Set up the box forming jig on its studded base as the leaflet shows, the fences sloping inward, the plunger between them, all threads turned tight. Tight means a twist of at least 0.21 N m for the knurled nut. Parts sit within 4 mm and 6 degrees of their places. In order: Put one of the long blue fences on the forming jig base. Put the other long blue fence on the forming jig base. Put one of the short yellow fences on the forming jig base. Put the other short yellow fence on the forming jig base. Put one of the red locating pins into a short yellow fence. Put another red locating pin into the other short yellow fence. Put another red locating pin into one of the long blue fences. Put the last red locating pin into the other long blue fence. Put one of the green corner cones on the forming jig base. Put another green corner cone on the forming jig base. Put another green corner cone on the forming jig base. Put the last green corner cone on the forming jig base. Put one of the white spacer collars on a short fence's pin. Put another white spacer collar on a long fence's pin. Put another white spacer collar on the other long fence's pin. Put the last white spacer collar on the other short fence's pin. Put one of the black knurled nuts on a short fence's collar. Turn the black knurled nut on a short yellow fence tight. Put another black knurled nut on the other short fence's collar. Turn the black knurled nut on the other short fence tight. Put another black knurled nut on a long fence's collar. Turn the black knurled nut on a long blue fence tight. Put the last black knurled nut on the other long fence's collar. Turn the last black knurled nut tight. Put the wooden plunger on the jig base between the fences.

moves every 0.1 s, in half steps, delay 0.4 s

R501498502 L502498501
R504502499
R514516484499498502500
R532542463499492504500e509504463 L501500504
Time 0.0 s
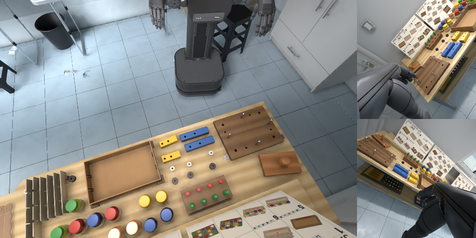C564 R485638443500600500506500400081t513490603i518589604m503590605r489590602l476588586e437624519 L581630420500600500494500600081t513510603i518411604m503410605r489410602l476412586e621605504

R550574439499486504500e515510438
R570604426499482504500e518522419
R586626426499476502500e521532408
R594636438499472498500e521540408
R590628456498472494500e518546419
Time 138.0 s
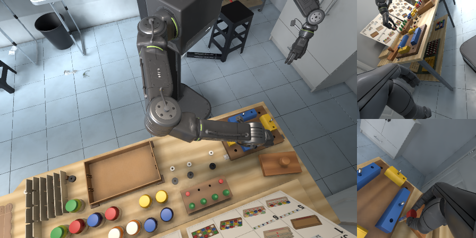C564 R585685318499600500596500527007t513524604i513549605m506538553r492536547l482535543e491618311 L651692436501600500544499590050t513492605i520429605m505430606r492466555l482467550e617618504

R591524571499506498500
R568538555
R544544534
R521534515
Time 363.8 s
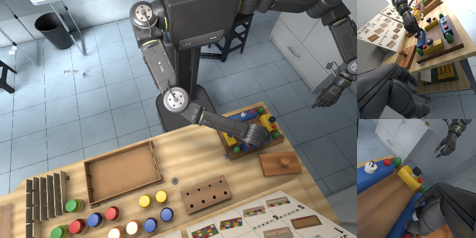C564 R588702326500600499591500540018t513518604i512561606m506536562r492534555l482533550e499646342 L664692365500600500565500576026t513488605i513435605m505463562r492467555l482467550e648619440

R490498447i498496499
R508496481498502499500i499494499
R516496506
Ri501499500
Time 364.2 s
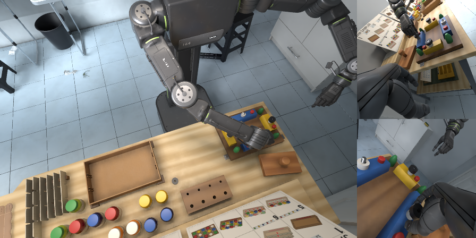C564 R592702322500600500591500541020t513518604i514565606m505537562r492534555l482533550e510642345 L665692366500600500565500576026t513488605i513435605m505463562r492467555l482467550e648619440

R502498508
hold
hold
hold
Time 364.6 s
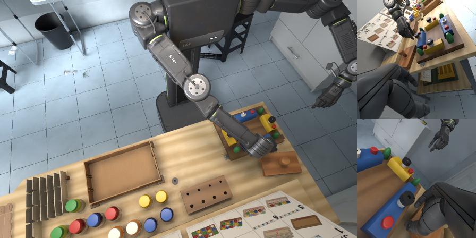C564 R594702315501600500591499540018t513518604i512561605m506537562r492534555l482533550e520637351 L664692365500600500565500576026t513488605i513435605m505463562r492467555l482467550e648619440

hold
hold
Re511496510
hold
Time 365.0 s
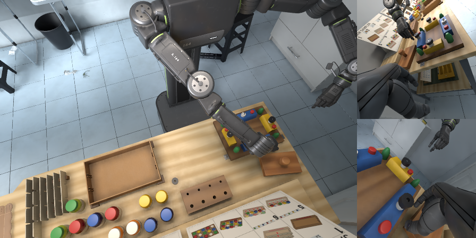C564 R594702316500600500592500540018t513518604i513561605m506537562r492534555l482533550e521637352 L664692365500600500565500576026t513488605i513435605m505463562r492467555l482467550e648619440

hold
hold
hold
hold
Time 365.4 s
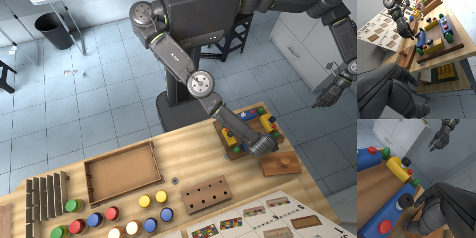C564 R594702316500600499592500540018t513518604i513561605m506537562r492534555l482533550e522636352 L664692365500600500565500576026t513488605i513435605m505463562r492467555l482467550e648619440

hold
R495498503t500504500i500496500
R493500504
Rt500504500i500496500
Rt500504500i500496500
R495498505t500504500i500496500
R497496503500502500500i500496500e492504494
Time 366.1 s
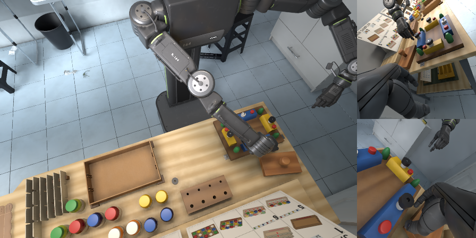C564 R594702316500600499592500540017t513519604i513560605m506537562r492534555l482533550e523636353 L664692365500600500565500576026t513488605i513435605m505463562r492467555l482467550e648619440

R496496501500514500500t500503500i500495500e455522468
R496496501500528500500t500504500i500495500
R493498504499538498500i500495500e420522448
R493498506501544498500t500504500i501495500e434508459
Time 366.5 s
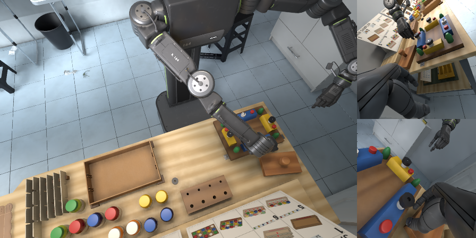C564 R594702316500600499592500540009t513524604i513555605m506537562r492534555l482533550e522636353 L664692365500600500565500576026t513488605i513435605m505463562r492467555l482467550e648619440

R493500506501546498500t500504500i501495500
R497498505501546498500t500504500i501495500
R497498503501542498500t499504500i500496499
R497498503501538498500t499504500i500497499
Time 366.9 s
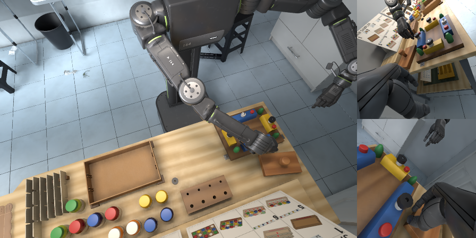C564 R594702315500600499596501527002t513528604i513549605m506537562r492534555l482533550e512640346 L664692365500600500565500576026t513488605i513435605m505463562r492467555l482467550e648619440

R499498502500534500500t500503500
R499498502500534500500t501512495i502487495m500500499r500500499l500500499
R499498502500534500500t502516493i503483493m500500497r500500497l501500498
R499496502499534498500t501506498i502492498
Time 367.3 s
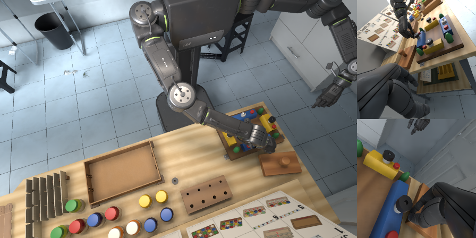C564 R594702316500600499600500500000t513533605i514544606m506537562r492534555l482533550e504639341 L664692366500600500565500576026t513488605i513435605m505463562r492467555l482467550e648619440

R496496501499534498500t501502499i501496499m500500497l501500498
R496498501500534500500m500500497r500500498l500500498
R496498501500534500500l500500498
R499498502500534500500r500501498
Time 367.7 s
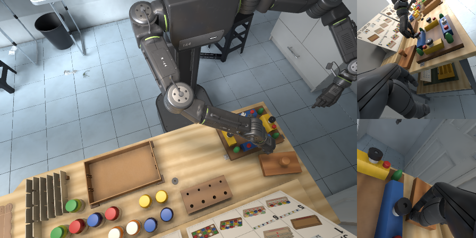C564 R594702316500600499598500478000t512535604i514542605m506537561r492534554l482533549e502638339 L664692365500600500565500576026t513488605i513435605m505463562r492467555l482467550e648619440

R499498502500534500500l500501499
R499498502500534500500
R499498502500532500500
R498498501499532498500
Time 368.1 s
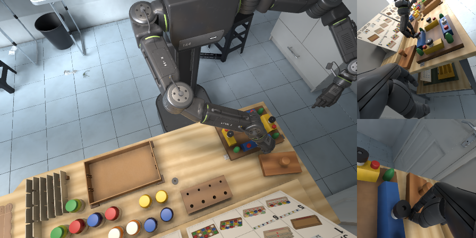C564 R594702316500600499591500459000t512533604i515542605m506537557r492534551l482533547e501637339 L664692365500600500565500576026t513488605i513435605m505463562r492467555l482467550e648619440

R496498501499534498500
R497498503500534500500e512522515
R497498503500534500500r500500501e513530519
R499500502500532500500
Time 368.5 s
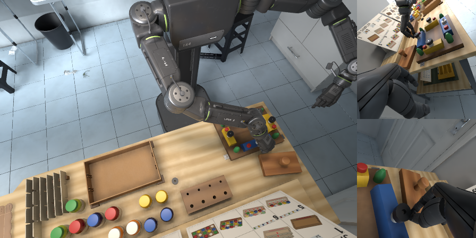C564 R594702316500600500580500440000t512533604i515542605m506537557r492535550l482534546e503638340 L664692365500600500565500576026t513488605i513435605m505463562r492467555l482467550e648619440

R499500502500534500500t502512495i502488495m500500501l500500501
R499500504500534500500t502503499i501497499m500501498r499501498l500500499
R499500502500526500500t502507497i501493497m500500497l500500498
Rt502502499i501498499m500500498
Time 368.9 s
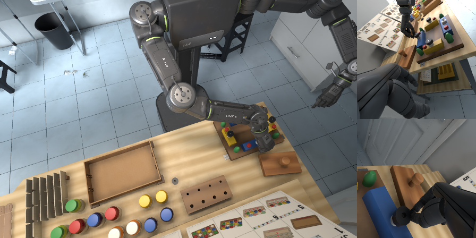C564 R594702316500600500566499425000t512533604i515542605m506537557r492535550l482534546e504641342 L664692365500600500565500576026t513488605i513435605m505463562r492467555l482467550e648619440

Rt503510496i502489495m500500501l501500500
Rt502501499i500498499m500501499r500500499l500501499
Rt504517491i501482489m500500501r501500500l500500501
Rt503508496i498492495m500500498r500500499l500500499
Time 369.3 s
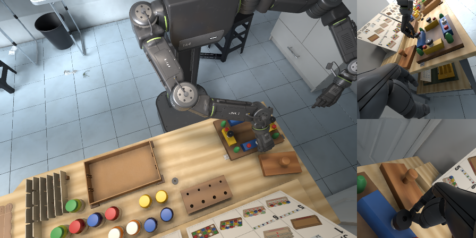C564 R594702316501600500550500413000t510534603i515542605m506537555r491535550l482534545e507643344 L664692365500600500565500576026t513488605i513435605m505463562r492467555l482467550e648619440

Rt503504498i500495497m500500499
Rt503488503i498512504m500499503r500500502l500500501
Rt502473504i497525505m500500505r500499506l501499505
Rt502471503i498530504m500500505r500500504l500499504
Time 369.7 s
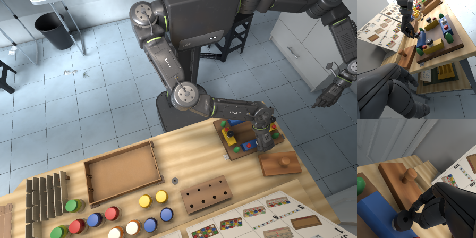C564 R594702316501600500548500413000t509537602i516540604m506537555r491535549l482535544e508643344 L664692365500600500565500576026t513488605i513435605m505463562r492467555l482467550e648619440

Rt503475502i497522501m500500505r500500503
Rt505482501i498510499r500500502l500500501
R500498506t506488501i498502499l500500501
Rt507493501l500500501
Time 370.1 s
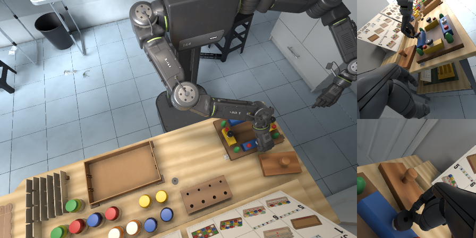C564 R594702316500600500548500413000t509533602i516547605m506537557r492535551l482534546e507643344 L664692365500600500565500576026t513488605i513435605m505463562r492467555l482467550e648619440

Rt507497501r500499501l500500501
Rt507501501i500499500
Rt506503501
Rt506505500
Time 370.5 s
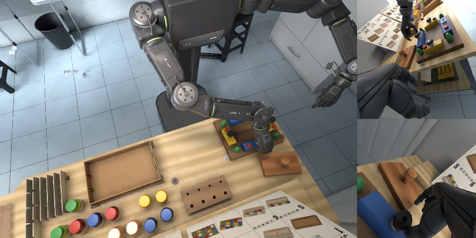C564 R594702316500600500549500413031t509509604i514567606m506536562r492535554l482533548e507643344 L664692365500600500565500576026t513488605i513435605m505463562r492467555l482467550e648619440

Rt506506500
Rt506507500
Rt504503500i500497499l501499501
R501498502500494500500t502508500i500494500
R501498504500486500500t501501500i499498500
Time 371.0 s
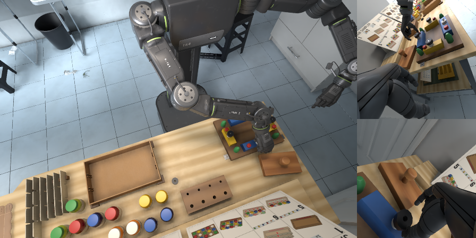C564 R594702316500600500549500413032t512507605i513566606m506536562r492534555l482533549e507643344 L664692365500600500565500576026t513488605i513435605m505463562r492467555l482467550e648619440

R500498506500474500500t502514499i501489498m500500499r500500499l500500499
R498498507499462498500t503530494i503474491m500500498r500500498l500500498
R498496509499450498500t506544484i506463481m500500497r500500497
R498496509500440500500t507544480i506470482m500500497l501500498
R501496512500432500500t503488503i497524508m500500502r500500502l500500501
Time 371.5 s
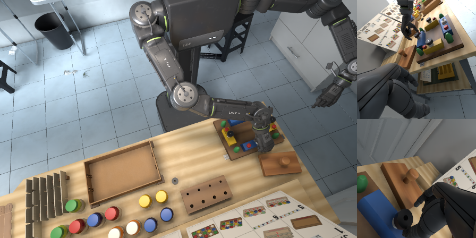C564 R594702316500600500553500415029t511508605i513562606m506536562r492534555l482532550e507643344 L664692366500600500565500576026t513488605i513435605m505463562r492467555l482467550e648619440

R500496515500430500500r500500502
R498496515499430498500i497522507
R497496513499432498500t504489503r500500501l500500501
R497496511500432500500t503494501
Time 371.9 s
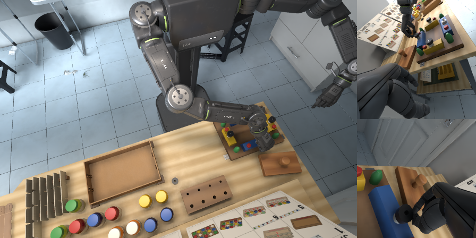C564 R594702317500600500577500436000t508537598i516537597m506537559r492534553l482532548e502642341 L664692365500600500565500576026t513488605i513435605m505463562r492467555l482467550e648619440

R497496511500432500500t501498500
R499496513502430499500t500501500
R497498513502432499500t499502500
R497496511499438498500
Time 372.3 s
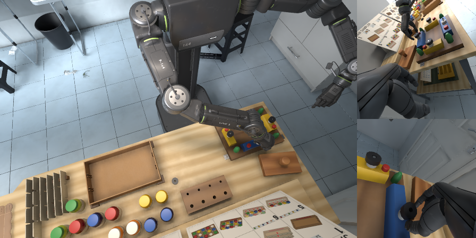C564 R594702320500600499597500474019t513517605i513561605m506537562r492534555l482532550e500641340 L664692366500600500565500576026t513488605i513435605m505463562r492467555l482467550e648619441

R497496511499448498500
R498498509500460500500
R496498509500472500500
R489498521498484501500
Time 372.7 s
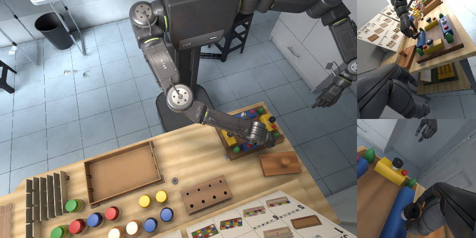C564 R594702322500600500599500516019t513517605i513561605m506537562r492533555l482532550e503642341 L664692365500600500565500576026t513488605i513435605m505463562r492467555l482467550e648619440

R482498534
R474498525e462504481
R473498509e473498484
R489498488
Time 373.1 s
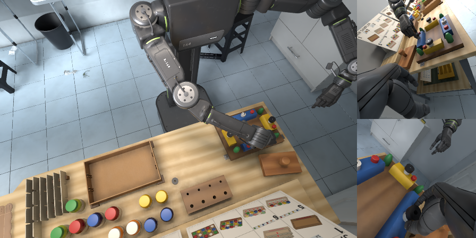C564 R594701323500600500592500539019t513518605i513561605m506537562r492533555l482532550e509642345 L664692365500600500565500576026t513488605i513435605m505463562r492467555l482467550e648619440

R506498476
R514498465
R508498459500500500500
R492498453i499497500
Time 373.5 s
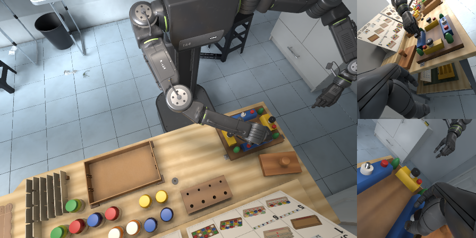C564 R590701326500600499592500540019t513518605i513561605m506537562r492533555l482532550e502643342 L664692365500600500565500576026t513488605i513435605m505463562r492467555l482467550e648619440

R482500455i499494500
R505498480
R532498510i501492499
R536496528i501498500e583474557
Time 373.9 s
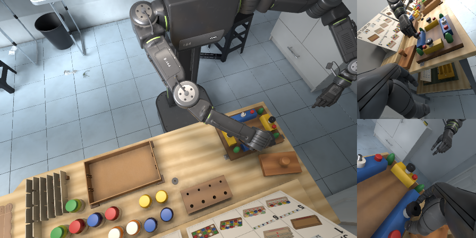C564 R593701320500600500591500541021t513518605i513566606m506537562r492533555l482532550e509641344 L665693366500600500565500576026t513488605i513435605m505463562r492467555l482467550e648619440

R520498522i500501500
hold
hold
hold
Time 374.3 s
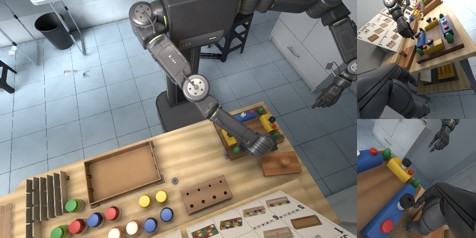C564 R595701317500600500592500540018t513518605i512559605m506537562r492533555l482532550e518638349 L664692365500600500565500576026t513488605i513435605m505463562r492467555l482467550e648619440

hold
hold
R495498505t500504500i500496500
Rt500506500i500494500
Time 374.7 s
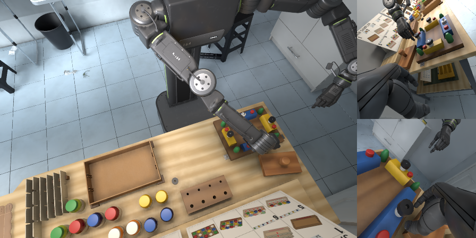C564 R597702318500600500592500540018t513518605i512560606m506537562r492533555l482532550e524636354 L664692365500600500565500576026t513488605i513435605m505463562r492467555l482467550e648619440

R493500506t500506500i500494500
Rt500505500i501494500
Rt500505500i501494500
R496496501500502500500t500505500i501494500
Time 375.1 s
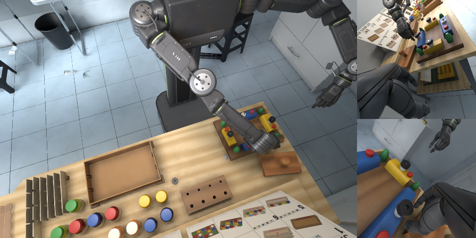C564 R597702318500600500592500540016t513520605i512559606m506537562r492533555l482532550e524636354 L664692366500600500565500576026t513488605i513435605m505463562r492467555l482467550e648619440

R496494499500514500500t500505500i500494500
R496494501500526500500t500505500i500494500e427532451 Le501502496
R495496505500538500500t500505500i501494500
R489506513502544499500t500505500i501495499e403536438
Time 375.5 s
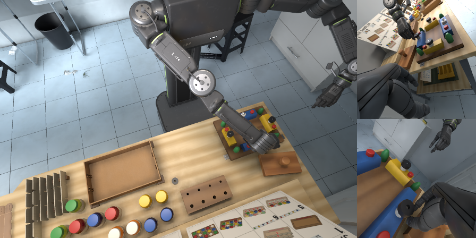C564 R597702319500600500592500540005t513526605i513551606m506537562r492533555l482532550e523636354 L664692365500600500565500576026t513488605i513435605m505463562r492467555l482467550e648619440

R490502511501546498500t500506500e438508460
R494500508501546498500t501513495i502487495r500500499l500501499e458496474
R496498507501542498500t501505498i500496499m500500497r500500497l501500498e471498483
R498498507501538498500t502510496i501492497l501500498
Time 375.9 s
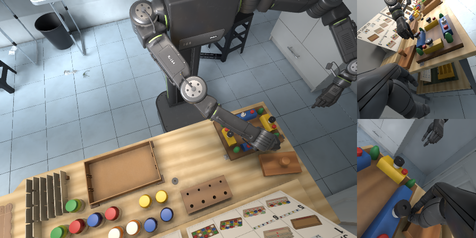C564 R597702318499600499597501524000t513532605i514544606m506537562r492533555l482532550e515640348 L664693365500600500565500576026t513488605i513435605m505463562r492467555l482467550e648619440

R497498505501534498500t505523490i504480490l500500498
R499498504499534498500t507530485i506474484m500500498r500501498
R499498504500534500500t505516494i502487494l500501499
R497498505500534500500t512538471i510462465m500500497r500500498l501501498
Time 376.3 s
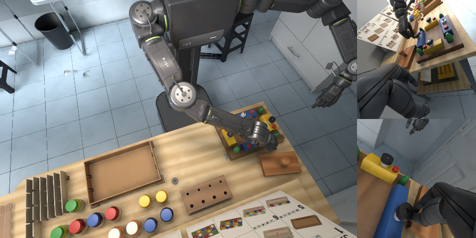C564 R596702318500600499600500497000t510533605i514541605m506537560r492534554l482533549e505640342 L664693365500600500565500576026t513488605i513435605m505463562r492467555l482467550e648619440

R495496505500534500500t512533474r500500498
R496496507500532500500t511530476m500500498r500500498l500500498
R495494512500532500500t510524481i508468469m500500498r500500498l500500498
R495494512500534500500r500501498
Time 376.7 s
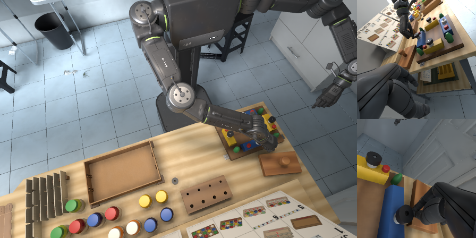C564 R597702318500600500597500476000t507544601i516537604m506537558r492534551l482533547e503639341 L665693365500600500565500576026t513488605i513435605m505463562r492467555l482467550e648619440

R497494513500534500500m500499499l500501499
R497494513500534500500t509520486i507471474m500499499r500501498l500501498e509518512
R497494513500534500500t508512492i506477482m500500498e510522514
R497494513500534500500t506505496i504484489m500501498r499501498
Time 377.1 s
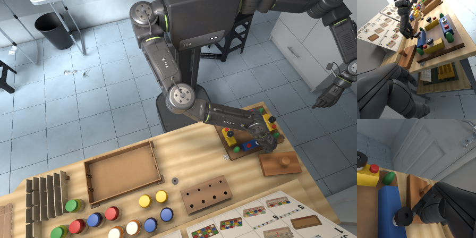C564 R597702317500600499590499456000t508551596i516533601m505540556r492534549l482534544e503639340 L665693365500600500565500576026t513488605i513435605m505463562r492467555l482467550e648619441

R497494513500534500500t505499501i503491494r499501498l500501498
R499494513500532500500t504491506i502498499m500500498
R499496511500532500500t504488507i502501500m500498499r500501499l500501500
R498496507500534500500m500496500r500500502l500499502
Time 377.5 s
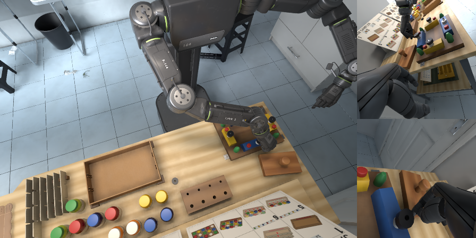C564 R596702317500600499579499438000t508552596i516534602m505542555r492535547l482535542e504641342 L664693365500600500565500576026t513488605i513435605m505463562r492467555l482467550e648619441

R497498505500534500500t502493503m500496501r500499503l501499503
R497498505500534500500t504510495i502482489m500497502r500499504l501498504
R497500505501526502500t507524482i505469475m500498501l501499502
R497498505501516502500t510530476i508465467m500499500r500501500
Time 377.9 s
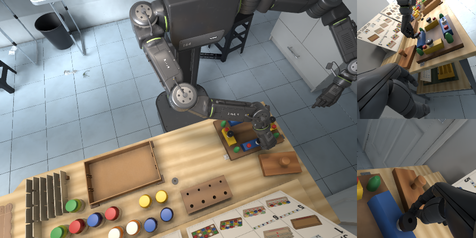C564 R596702318501600499565499424000t509545600i518538604m505541554r491536545l481536541e506643344 L664692366500600500565500576026t513488605i513435605m505463562r492467555l482467550e648619441

Rm500500499r500501498l500501499
Rt510524481i509469470
Rt510523482i508469471l500501499
R495496503500500500500r500500499l500500499
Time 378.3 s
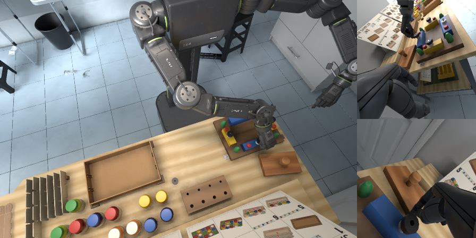C564 R597702318501600499550499413000t508549598i516535602m505538555r492535549l482534545e509644346 L665693365500600500565500576026t513488605i513435605m505463562r492467555l482467550e648619441

Rt510522483l500500499
Ri508469470
Rt509520483m500498500
Ri509471471
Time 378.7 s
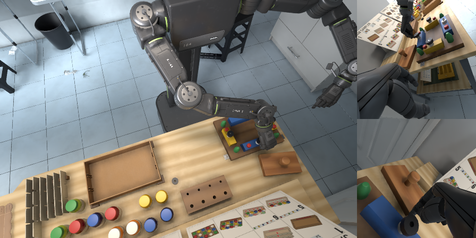C564 R597702318500600499548499412000t508552596i516534602m505540554r492536548l482535544e510644346 L665693365500600500565500576026t513488605i513435605m505463562r492467555l482467550e648619441

Rt508516486i508475476m500499500
Rt504496500i503493494m500498502r500499503l500500502
Rt500469508i499519505m500497506l501498506
Rt499461509i498535506m500497508r500499505l501499504
Rt499462508i498540505m500497506
Rt501467506i499526502m500500502l500500501
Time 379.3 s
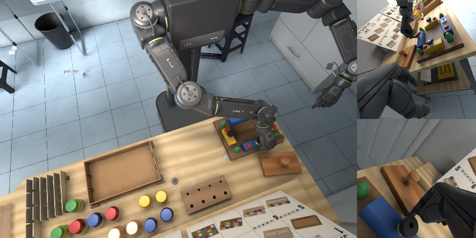C564 R597702317501600499548499412000t509554594i516531600m505541554r492536547l481535543e510644347 L665693365500600500565500576026t513488605i513435605m505463562r492467555l482467550e648619441

Rt503467506i500507500m500500501r500500502
Rt507465505i500498500l500500501
Rt512465504r500500502l500500501
Rt517471501l500500501
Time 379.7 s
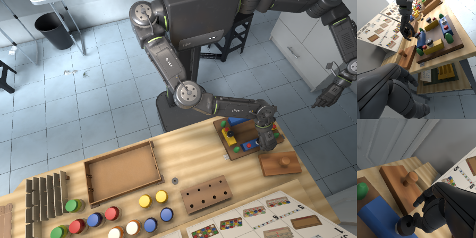C564 R596701317501600499548499412004t506535598i514566606m505537562r492534552l482534547e510643346 L664692365500600500565500576026t513488605i513435605m505463562r492467555l482467550e648619441

Rt522487499i499499499
Rt507505500r500499501l500500501
Rt497515501
Rt493517501i499499500
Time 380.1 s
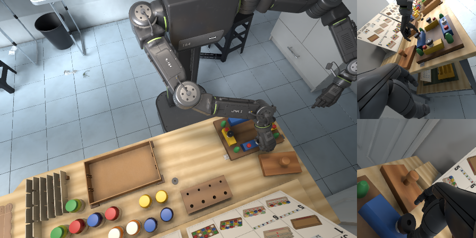C564 R596702318500600500548500412039t506500604i514567606m505537562r492534554l482533549e510644346 L664692365500600500565500576026t513488605i513435605m505463562r492467555l482467550e648619440

Rt495514501
R498498499t495515500
Rt494516500e503508505
R497498497t494518499e500528516
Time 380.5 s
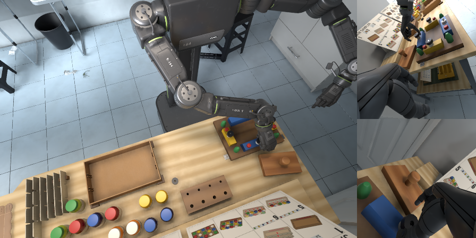C564 R597702318500600500548500412039t518501604i513567605m505537562r492534555l482533550e510644347 L664692366500600500565500576026t513488605i513435605m505463562r492467555l482467550e648619440

Rt493520499e500550531
R497498495t494521498e503560543
Rt494523497e507560550
Rt494524497e512554555
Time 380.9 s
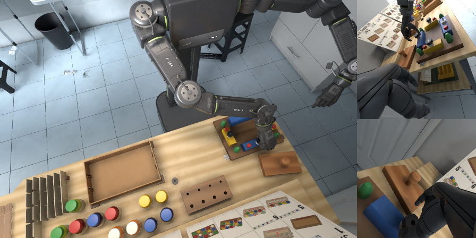C564 R597702319500600500548500412036t516503605i512566605m505537562r492533556l482533550e510644347 L664692366500600500565500576026t513488605i513435605m505463562r492467555l482467550e648619440

Rt494525496e518548559
R494500491498498501500t495513499i500498500e522542560
R492500494498494501500t498507500i500497500e511528541
R491500498498486501500t500519498i502484497m500500499r500500499l501500499e497514513
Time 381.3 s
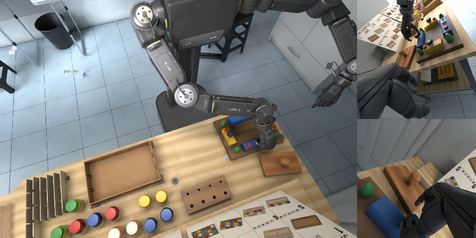C564 R597701319501600500548500412034t514505605i512566605m505537562r492533556l482533550e510654353 L664692366500600500565500576026t513488605i513435605m505463562r492467555l482467550e648619440

R492498500498476501500t501536493i504469490m501500497r500500497l501500498e481502482
R492498502498464501500t502551483i506461479e470490462
R494498500498450501500i505474484m500500497r500500497l500500498e461478444
R493498498500440500500t500545483i504479488m500500497l500500498e458462434
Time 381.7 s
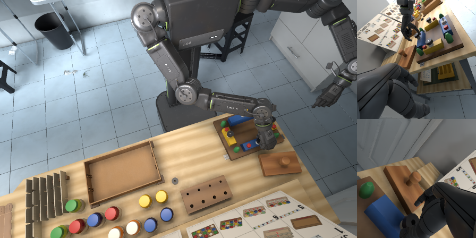C564 R597702319501600500550500413034t515503605i513564605m505537562r492533555l482533550e513662363 L664692366500600500565500576026t513488605i513435605m505463562r492467555l482467550e648619440

R492496500500434500500t497537489i502486494r500500498e459452430
R490496501500430500500t494527494i501492497m500500497r500500498l501501498e464444435
R490498501500430500500t491516497i500497499r500500498e477452450
R490498501502430501500t491509499i499500500m500500498r500500498l500500498e490464470
